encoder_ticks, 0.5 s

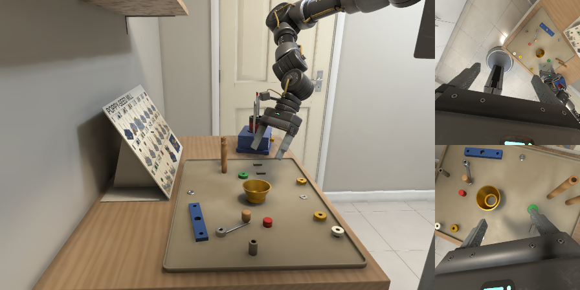R joints 29 80 -82 130 -9 -48 -87, 358 -408 979, 52 3 -85, 5 -100 0, 92. L joints 154 -13 -132 87 -26 64 -156, 454 -49 1432, 0 0 -100, 0 -100 0, 110. Torso joints 935. Base. Camera 876 193 1275, -48 -81 -34, -86 51 -1
2380,2960,1116,3524,1948,1505,1054,92,3798,1904,543,3037,1749,2775,274,110,935,0,0,2048

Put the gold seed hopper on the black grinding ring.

2491,2840,1110,3431,1783,1570,1047,92,3800,1904,546,3039,1748,2775,276,110,935,0,0,2048
